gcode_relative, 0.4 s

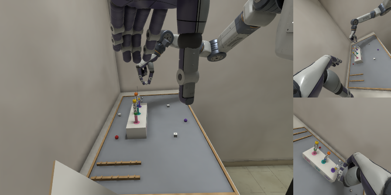R 515 -346 196, -2 9 -100, 99 16 -1, 2, tips 15 34 124, 16 58 125, 7 45 63, -10 42 57, -21 41 51. L 479 151 363, 11 -23 -97, -40 88 -26, 96, tips 15 12 123, 21 -106 124, 4 -106 125, -13 -107 122, -28 -104 102. Base. Camera 493 349 408, 3 -92 -39, -100 -1 -7

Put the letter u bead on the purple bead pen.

T1 G91 G1 X31.7 Y-5.8 Z8.8 A-0.1 B-0.3 C-6.3 S0.1
T1 M100 (ring) 0.1 2.1 -1.3
